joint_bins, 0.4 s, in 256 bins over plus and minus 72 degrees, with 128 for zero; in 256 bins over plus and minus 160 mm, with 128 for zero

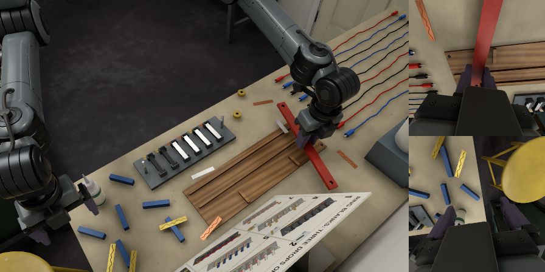R joints -3 -1 11 94 -3 -91 -17, 407 -312 104, 0 0 -100, 15 -99 0, 94. L joints 8 1 5 74 1 -86 -15, 454 288 56, -7 0 -100, -15 -99 1, 24. Torso joints 756. Base. Camera 747 -177 710, -53 28 -80, 47 88 0

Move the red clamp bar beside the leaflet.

128 128 128 128 128 128 128 255 120 127 122 142 112 125 111 0 128 128 128 128
